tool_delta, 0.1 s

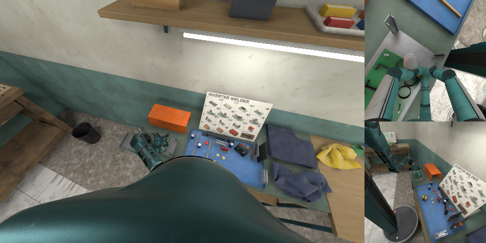R -122 809 287, 40 90 -17, -29 -5 -96, 2, tips 0 -11 148, 0 0 146, -15 9 150. Base. Camera 853, 0 84 54, 100 0 0

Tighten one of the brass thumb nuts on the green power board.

R494499502491499519498t500502500i501500499m510494496 B500500500
